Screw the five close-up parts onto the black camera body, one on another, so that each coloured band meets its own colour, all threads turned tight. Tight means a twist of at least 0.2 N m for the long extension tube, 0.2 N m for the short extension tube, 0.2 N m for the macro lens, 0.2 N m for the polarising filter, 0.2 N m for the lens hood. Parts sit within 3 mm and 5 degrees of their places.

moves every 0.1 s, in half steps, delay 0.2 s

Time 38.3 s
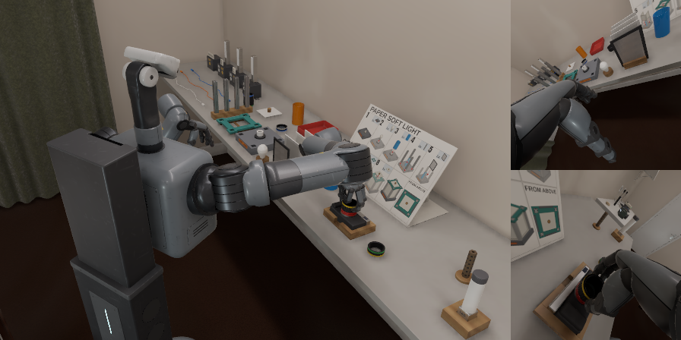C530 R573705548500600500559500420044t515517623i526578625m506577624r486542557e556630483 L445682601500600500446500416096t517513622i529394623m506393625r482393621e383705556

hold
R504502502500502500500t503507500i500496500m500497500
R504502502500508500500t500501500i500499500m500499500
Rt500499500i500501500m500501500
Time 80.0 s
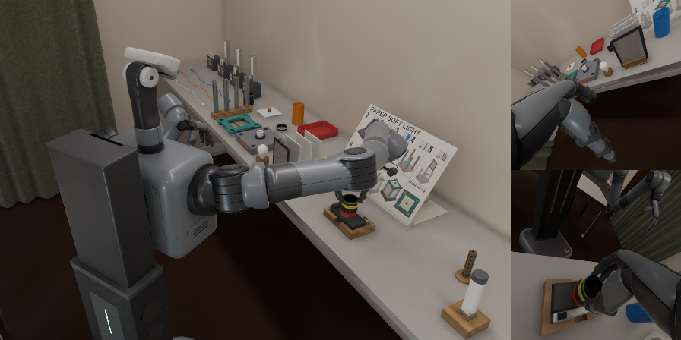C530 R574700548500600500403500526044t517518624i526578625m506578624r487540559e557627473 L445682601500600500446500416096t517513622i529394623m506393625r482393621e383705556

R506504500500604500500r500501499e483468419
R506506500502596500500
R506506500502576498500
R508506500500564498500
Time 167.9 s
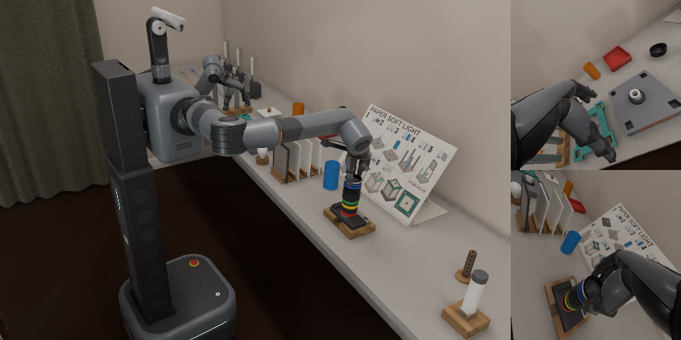C530 R573680548500600499559501581045t518516623i526577624m506578624r486543556e478621501 L473683707500600499417500445096t517513622i529394623m506393625r482393621e398705691

R504510492500584500500t499520497e470488495
R504510490500582500500e484486499
R502510492500582500500e498488502
R502510492500590500500e518492507
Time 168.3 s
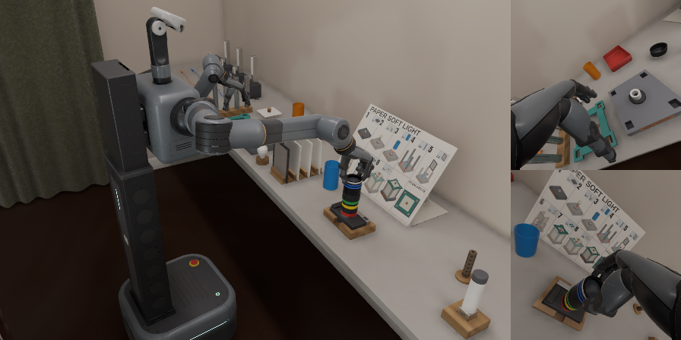C530 R573680549500600500593500538045t518516624i526577624m506578624r486543556e472619500 L473683707500600499417500445096t517513622i529394623m506393625r482393621e398705691

R502510492500598502500e540494513
R500510492500604502500
R500510494498604500500
R502508496498602500500
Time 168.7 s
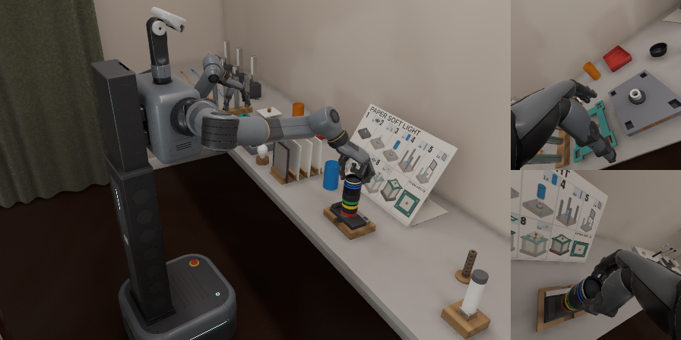C530 R574680549499600501592501461045t517515624i526576624m506577624r486543556e479617502 L473683707500600499417500445096t517513622i529394623m506393625r482393621e398705691

R500508496498602502500
R498508496498602502500
R498508498498600502500
R498506498500592504500e562494554
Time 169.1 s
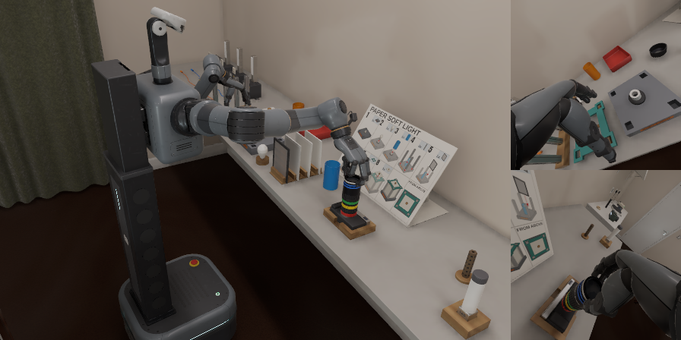C530 R574680549501600501547501412045t516515624i526576624m506577624r486543556e492616509 L473683707500600499417500445096t517513622i529394623m506393625r482393621e399705691

R498506500500580504500
R496506500498548502500
R496506500
hold
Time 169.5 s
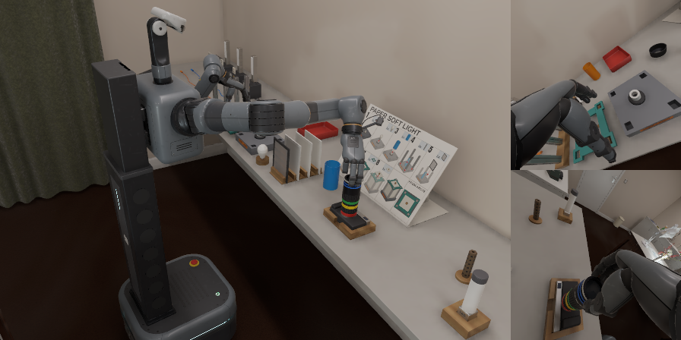C530 R574680548501600500484500401045t516515624i526576624m506577624r486543556e506615520 L474683707500600499417500445096t517513622i529394623m506393625r482393621e398705691

hold
hold
R498506500500506502500t501517497i500493499m500492498
R498506500500510502500t500507500i500497500m500497500
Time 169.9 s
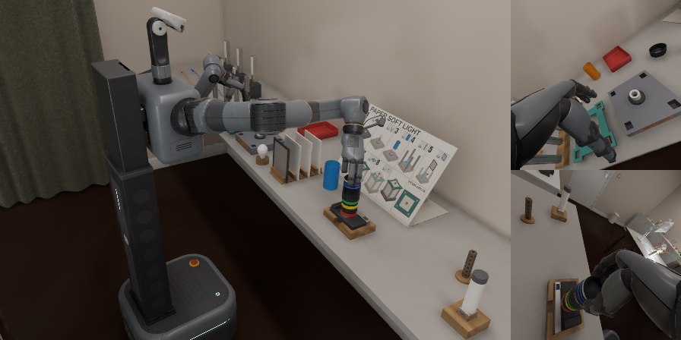C530 R574680548501600500483500401045t516515624i526576624m506577624r486543556e506615521 L473683707500600499417500445096t517513622i529394623m506393625r482393621e398705691

R496506502500504500500t500499500i500501500m500501500
R496504500500490500500t500499500i500501500m500501500
R498504500500462502500t500498500i500501500m500502500
R498502498500432500500t500498500i500502500m500502500
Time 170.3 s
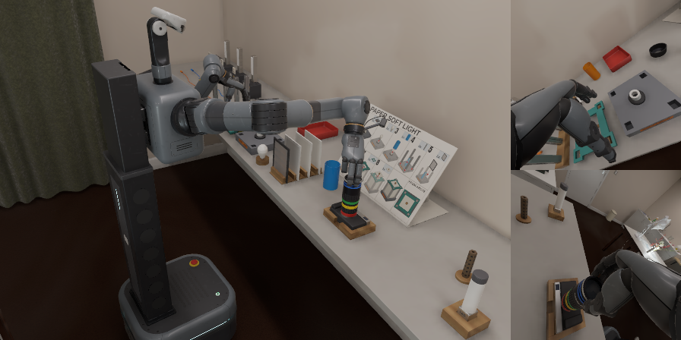C530 R574680548500600500482500402049t516513624i526578624m506579624r486543556e506615521 L474683707500600499417500445096t517513622i529394623m506393625r482393621e398705691

R498500496500410498500t500496500i500505500m500504500r500500501
R500500496500396498500t500497500i501505500r500499505
R500498498500392498500t500499500m500503500r500497506
R500498498500392498500i500501500r500498507e414510449
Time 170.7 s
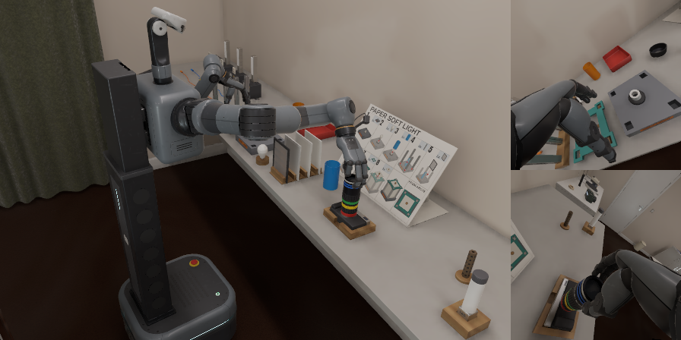C530 R574681548500600500545500411056t516509624i527582624m506582624r486543558e495616511 L473683707500600499417500445096t517513622i529394623m506393625r482393621e398705691

R500500498500392500500r500499505
R500500498502392500500r500500504
R502498498502398498500
R502496498502404498500
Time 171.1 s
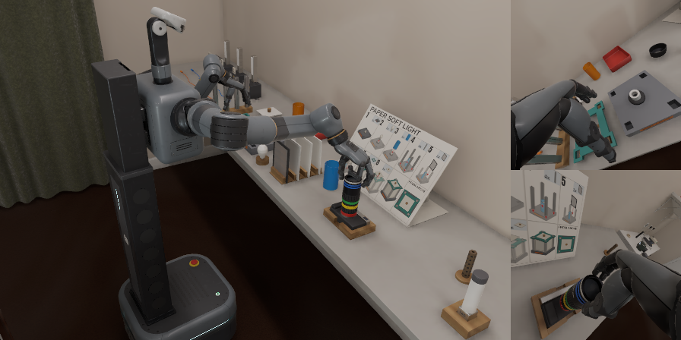C530 R574681548499600499596501473057t516510624i527583624m506583624r487541565e477618501 L473682707500600499417500445096t517513622i529394623m506393625r482393621e398705691

R502498498502412498500r500500501
R502498498502418498500
R502498500502422500500
R500498502502420500500
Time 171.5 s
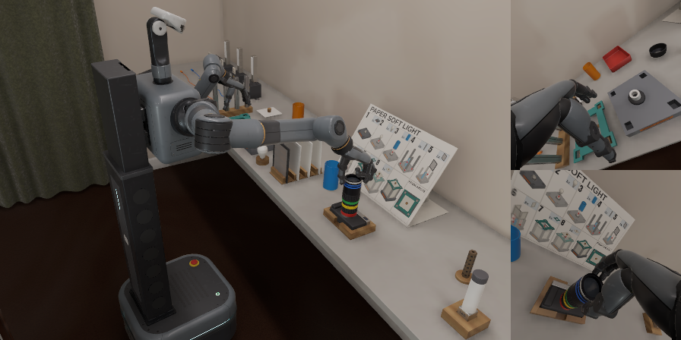C530 R574680548500600499595501533057t516510624i527583624m506583624r487541566e471618500 L473683707500600499417500445096t517513622i529394623m506393625r482393621e398705691

R500500502502416500500
R500500502500412498500
R500498502500402498500
R500496502500394498500
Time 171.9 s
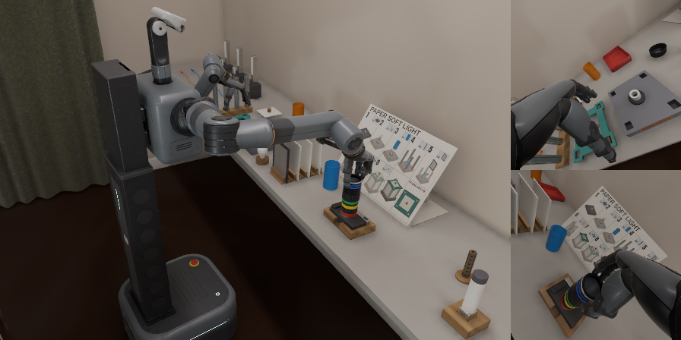C530 R574680547500600499551500586057t516510624i527583624m506583624r487541567e480620502 L473682707500600499417500445096t517513622i529394623m506393625r482393621e398705691

R500496502500390498500
R500498502500390500500
R500500502498392500500
R500500500496392498500e579488583
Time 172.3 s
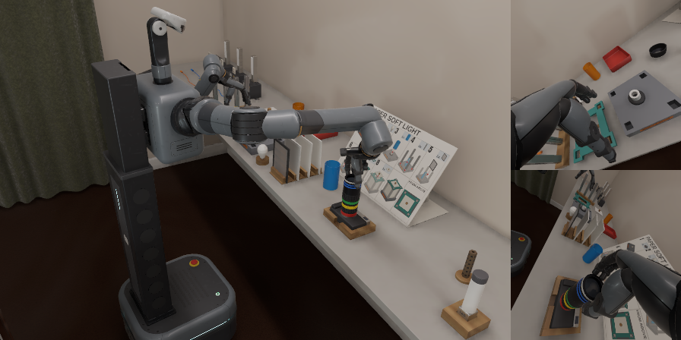C530 R574680547501600501472500596057t516510624i527583624m506583624r487541567e499615514 L473682707500600500417500445096t517513622i529394623m506393625r482393621e398705691

R498502500496390500500
R498500500496394500500
R498502498496404500500e530500547
R498502496496424500500
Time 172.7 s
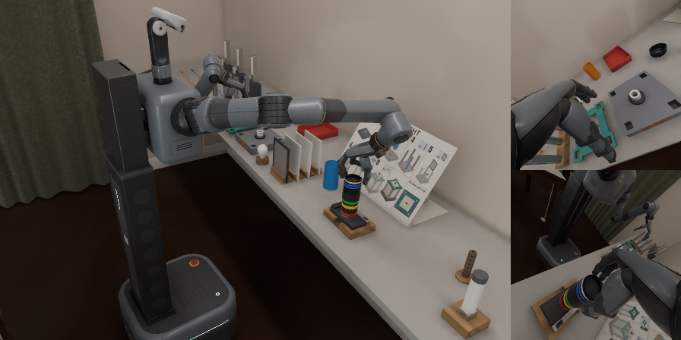C530 R574680548501600501415500553057t516510624i527583624m506583624r487541567e511614527 L473683707500600500417500445096t517513622i529394623m506393625r482393621e398705691

R498500498498458500500
hold
hold
R500502498498500500500
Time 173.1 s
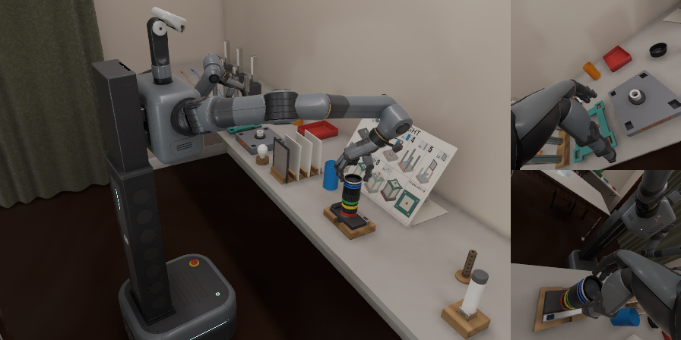C530 R574680547500600501401500511057t516510624i527583624m506583624r487541567e515614533 L473683707500600499417500445096t517513622i529394623m506393625r482393621e398705691

hold
Rt500503500i500496500m500496500
Rt500505500i499495500m500495500
Ri500495500
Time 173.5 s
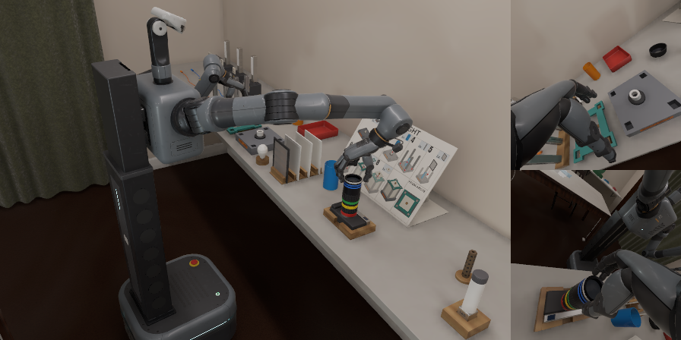C530 R574680547500600500401500511057t516510624i527583624m506583624r487541567e515614533 L473683707500600499417500445096t517513622i529394623m506393625r482393621e398705691

Rt500504500i500495500m500495500
Rt500504500i500499500m500501500
Ri500499500m500499500
Rt501508499i500497500m500496499r500500497
Rt501512498i500493499m500493498
R500500502500510500500r500500497
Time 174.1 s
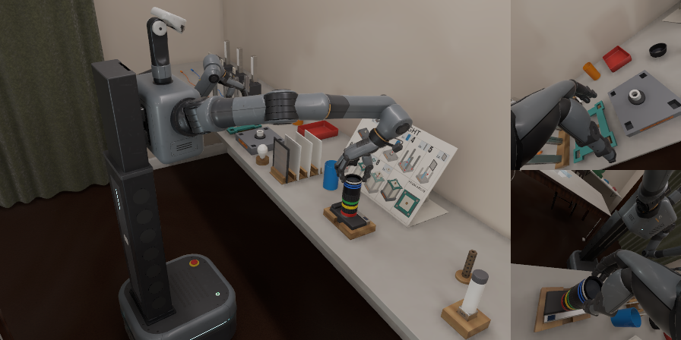C530 R574680547500600500401500511048t517515624i526579625m506580625r487541566e515614533 L473683707500600499417500445096t517513622i529394623m506393625r482393621e398705691

R500500502500540500500t501513498i499492499m500492499r500500497
R500498500500570502500m500492499r500500497
R500498500502592502500r500500497e473496463
R500500500502604500500r500500497
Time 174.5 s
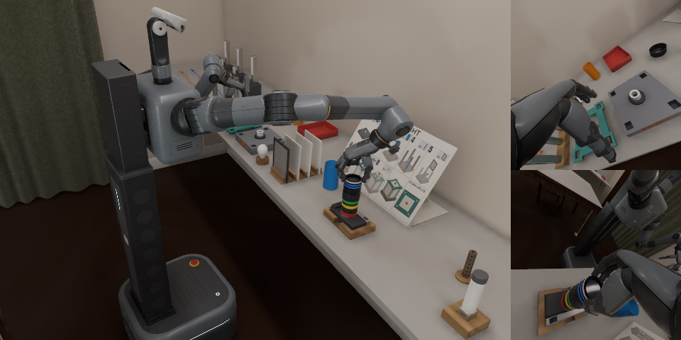C530 R574680547500600499408500539046t516515623i526578624m506579624r487541562e514614531 L473683707500600499417500445096t517513622i529394623m506393625r482393621e398705691

R500500498502610500500
R500500498502610502500r500501497
R502502498502608502500
R502502498500610500500
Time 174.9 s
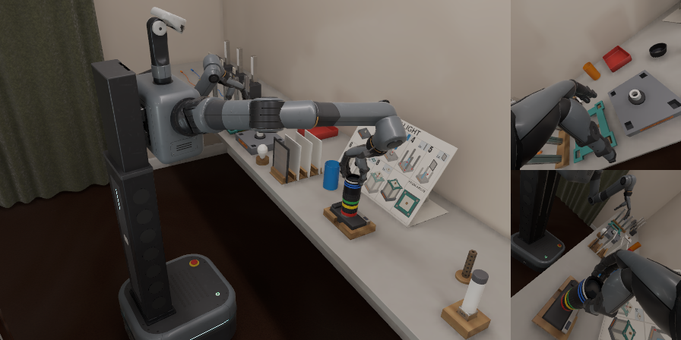C530 R573680548500600499464501593046t516516623i526578624m506579625r487541559e501615516 L473683707500600499417500445096t517513622i529394623m506393625r482393621e398705691

R502504496500610500500r500501499e402534433
R502506494500608500500
R502506496500598500500
R504504494500590500500
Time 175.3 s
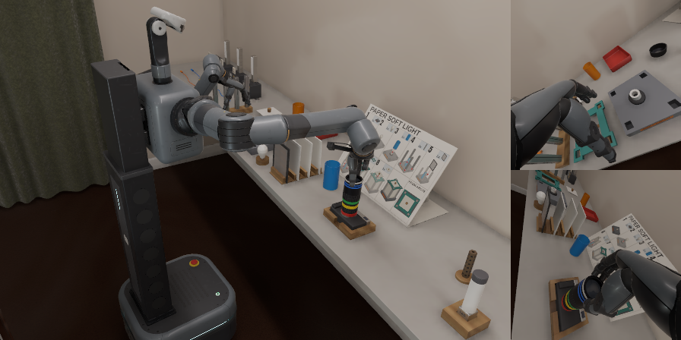C530 R573680548499600499536501593046t517516623i526578625m506579624r487542557e486619505 L473682707500600499417500445096t517513622i529394623m506393625r482393621e398705691

R504506494500586500500
R502506494498582500500
R500506496498578500500
R502506496498580500500
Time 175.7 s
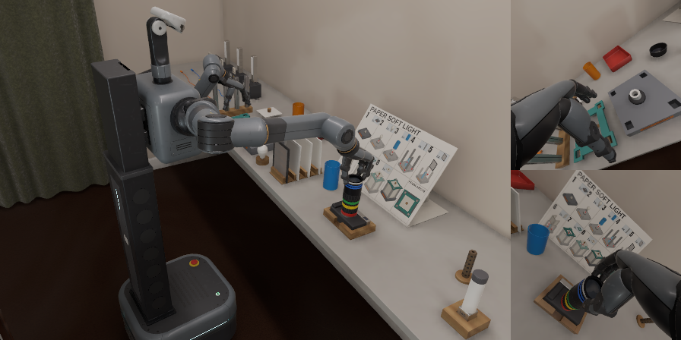C530 R574680548499600500590501543046t517516623i526578624m506579624r486542557e472617500 L473683707500600499417500445096t517513622i529394623m506393625r482393621e398705691

R500506496498586500500
R500506496498592500500t499512498
R500506496498600500500
R500506496498608500500
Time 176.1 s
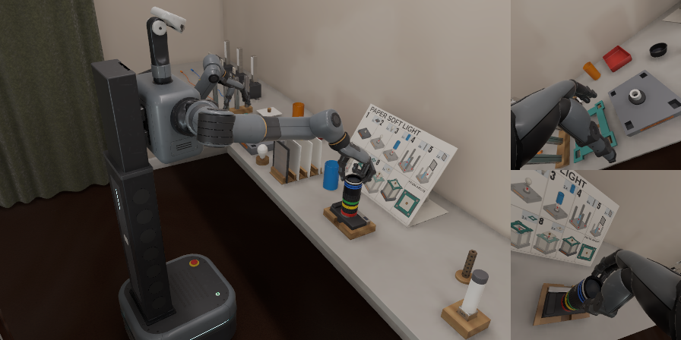C530 R574680549499600501598501480046t517515623i526578624m506578624r486542557e475614502 L473683707500600499417500445096t517513622i529394623m506393625r482393621e398705691

R500504496498610502500
R498504498498610502500
R498504498498610502500
R498502500498604504500t501515499i500495500m500495499
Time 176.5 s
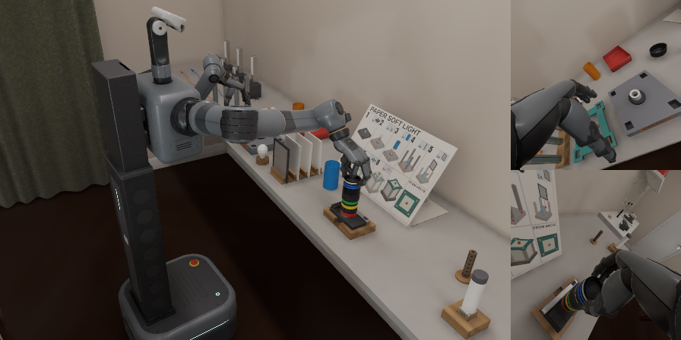C530 R574680549500600502561501421046t516514623i526576624m506577624r486542557e488615507 L473683707500600499417500445096t517513622i529394623m506393625r482393621e398705691

R498502502498592504500e562504552
R498502502498568502500
R496502502498534502500
hold
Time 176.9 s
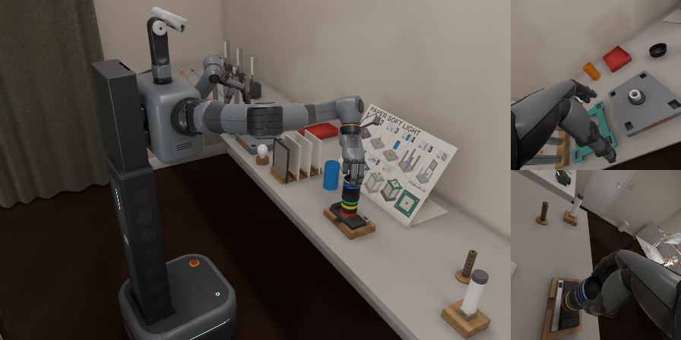C530 R574680548501600500491501400046t516515623i526577625m506578624r486542557e504617518 L474683707500600500417500445096t517513622i529394623m506393625r482393621e398705691

hold
hold
hold
R498502502500504500500t501507499i500496499m500496499
R498502502500508500500t500501500i500499500m500499500
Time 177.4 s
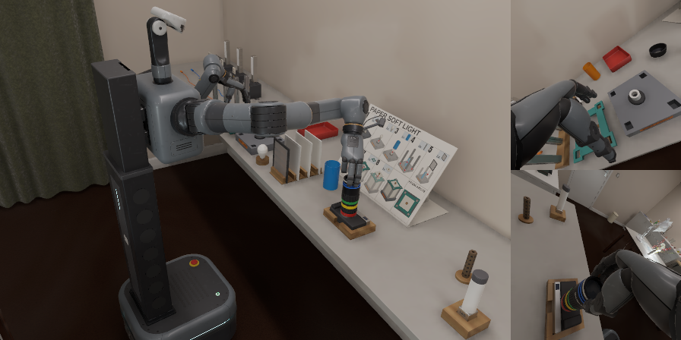C530 R574680548500600500482500402046t516515624i526577625m506579624r486542557e506617520 L474683707500600499417500445096t517513622i529394623m506393625r482393621e398705691

R498502502500502502500t500499500i500501500m500501500
R498502500500488502500t500499500i500502500m500502500
R498502500500460500500t499498500i500502500m500502500
R498500498500430500500t499498500i500503500m500503500
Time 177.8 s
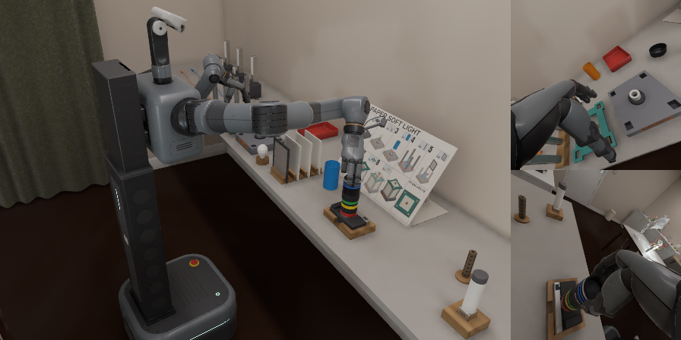C530 R574680548500600500480500402049t516513624i526579625m506579625r486542557e507617520 L474683707500600499417500445096t517513622i529394623m506393625r482393621e398705691

R500500496500408498500t500496500i500505500m500503500r500499503
R500500496500398498500t501497500i500504500r500498506
R500500496500392500500t501499500i500502500r500498507
R502500498502390500500r500499506e412498451
